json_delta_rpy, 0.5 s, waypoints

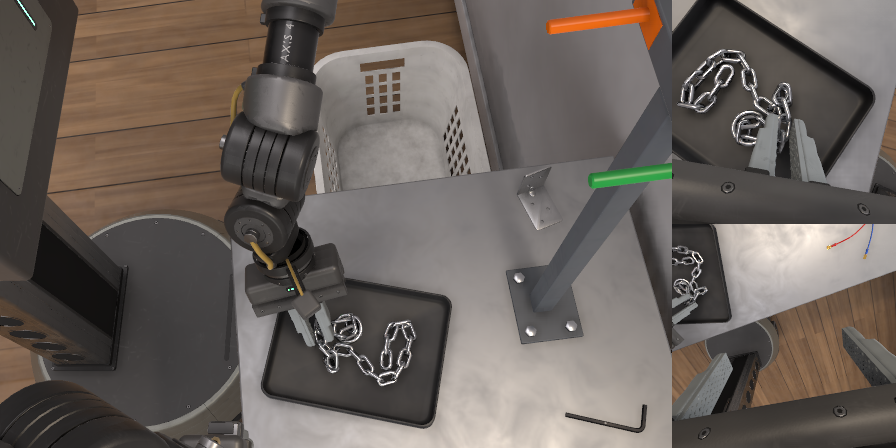R 375 -410 1110, 0 0 -100, 0 -100 0, 110. L 420 -187 859, 21 -43 -88, -97 -21 -13, 13. Camera 498 -418 1778, -6 38 -92, 100 1 -6

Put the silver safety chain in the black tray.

{"right": {"position": {"x": 0.1, "y": 0.1, "z": -0.1}}, "left": {"position": {"x": -2.2, "y": 0.8, "z": -3.1}, "rotation": {"roll": 0.1, "pitch": 0.1, "yaw": 0.0}, "grip": 0.37}}
